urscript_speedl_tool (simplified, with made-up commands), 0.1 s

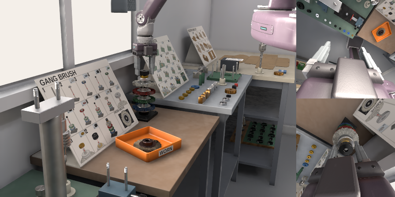R -12 291 1362, -1 100 0, -91 -1 -41, 55. L -44 8 625, 0 100 0, 11 0 99, 94. Base. Camera 497, 0 29 96, 100 -1 0

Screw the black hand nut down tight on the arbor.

right: speedl(in_tool([0.000, 0.000, 0.000, 0.00, 0.02, -1.06]), a=5)
right: rq_move(106)
left: speedl(in_tool([0.000, 0.000, 0.000, 0.00, 0.00, 0.00]), a=5)
left: rq_move(0)
set_base([0.000, 0.000, 0.00])
